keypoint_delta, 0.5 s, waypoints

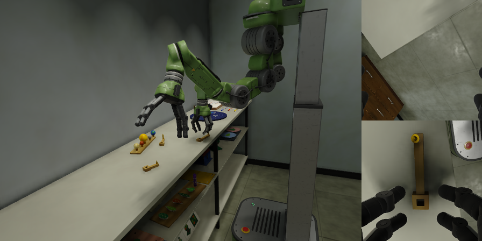R 95 378 1182, -6 100 1, 77 6 -64, 37, tips 18 -26 147, 18 27 147, -18 26 146, -18 -27 146. L -69 191 644, -26 87 -42, 81 44 39, 126, tips 18 74 147, 18 -74 147, -18 -74 147, -18 74 147. Base. Camera 437, -2 25 97, 100 7 0

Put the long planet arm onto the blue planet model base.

R488543504511504498519496493i500500500m500500499r500500500 L499500500500501500500501500 B500500500
